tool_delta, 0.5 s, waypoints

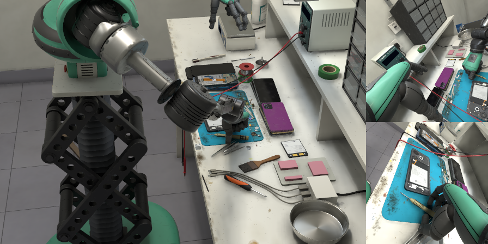R 136 1125 1492, 3 100 0, 20 0 98, 13, tips 17 28 106, 18 67 108, 6 44 74, -10 40 66, -21 39 59. L 132 855 1732, 11 96 -25, -80 23 55, 96, tips 15 12 123, 24 -105 124, 6 -106 125, -10 -40 67, -21 -39 60. Base. Camera 1888, -1 58 81, 100 1 0

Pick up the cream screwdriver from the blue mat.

R500500504500500500499t500500500i500500499m500500500r500500500l500500500 L500500500t500500500i500500500m500500500r500500500l500500500 B500500500
